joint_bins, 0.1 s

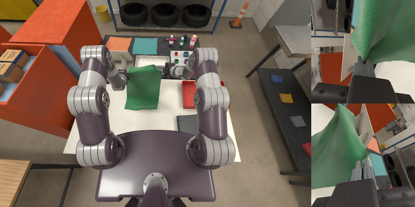R joints -1 67 3 87 -61 -54 -37, 636 -22 340, 58 72 -39, 62 -7 78, 7. L joints 4 49 26 96 -1 -50 -91, 612 221 314, 85 4 -52, -52 -1 -85, 5. Torso joints 960. Base. Head 0 63. Camera 8 0 1015, 45 0 -89, 0 -100 0

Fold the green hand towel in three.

128 137 125 115 125 131 132 18 128 137 125 118 129 129 127 0 128 128 128 128 128 128
